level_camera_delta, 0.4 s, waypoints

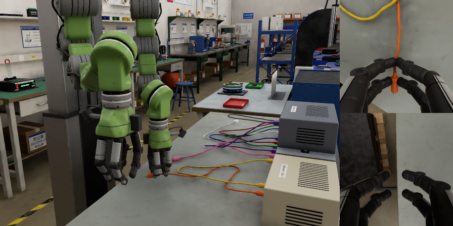R -110 296 627, 0 100 0, 41 0 91, 18, tips 18 -17 147, 18 17 147, -18 17 147, -18 -17 147. L -39 439 934, 1 100 -1, 31 -1 -95, 0, tips 18 4 147, 18 -7 146, -18 -13 145, -18 8 145. Base. Camera 487, 0 25 97, 100 2 0

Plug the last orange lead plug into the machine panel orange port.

R500500500500500500499t500499500i500501500m500500500r500500500 L500367500501497501500t500468478i500541469m500542472r500461472 B500500500
